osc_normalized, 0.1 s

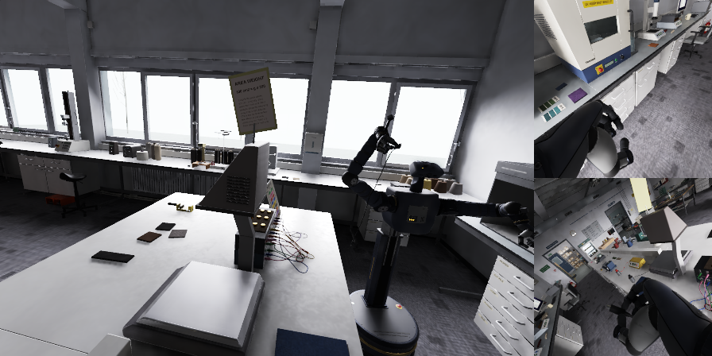R 389 -374 673, 81 44 -38, 43 -90 -10, 1, tips 18 34 106, 19 57 108, 6 44 64, -10 43 56, -22 42 51. L 461 361 222, 30 -37 -88, -64 -76 10, 7, tips 18 -31 106, 18 -63 108, 7 -44 74, -10 -40 66, -22 -39 59. Base. Camera 1477 -1001 761, -97 1 -25, -1 100 7

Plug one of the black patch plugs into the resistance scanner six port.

[0.000, 0.000, 0.000, 0.000, 0.000, 0.000, 1.00, 0.000, 0.000, 0.000, 0.000, 0.000, 0.000, 0.000, 0.000, 0.000, 0.000, 0.000, 0.000, 0.000, 0.000, 0.000, 0.000, 0.000, 0.000, 0.000, 0.000, 0.000, 0.85, 0.000, 0.000, 0.000, 0.000, 0.000, 0.000, 0.000, 0.000, 0.000, 0.000, 0.000, 0.000, 0.000, 0.000, 0.000, 0.114, -0.001, -0.028]
